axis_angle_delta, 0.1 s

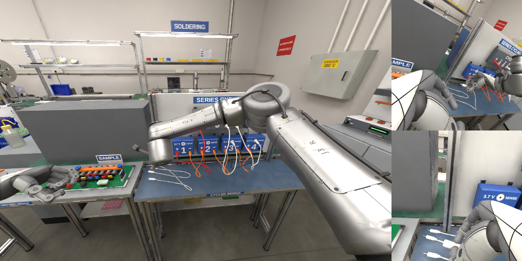R 645 145 916, 17 43 -89, 94 -33 2, 0, tips 18 40 122, 19 60 123, 7 49 67, -11 47 59. L 441 339 1022, -11 -88 -47, -99 8 9, 11, tips 17 -31 122, 18 -70 123, 7 -47 80, -11 -43 71. Base. Camera 146 -4 1340, 90 -7 -44, -8 -100 0

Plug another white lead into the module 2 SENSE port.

right position: -0.1 -2.9 4.3; rotation: -0.12 0.02 -0.99 8.6; thumb: 0.4 3.0 -1.7; index: 0.6 -2.7 -1.9; middle: 0.0 0.0 -0.1; ring: 0.0 0.0 0.0
left position: 0.0 0.0 0.0; rotation: 0.92 0.07 0.39 0.1; gripper: 1.1; thumb: 0.0 0.0 0.0; index: 0.0 0.0 0.0; middle: 0.0 0.0 0.0; ring: 0.0 0.0 0.0
base: 0.0 0.0 0.0
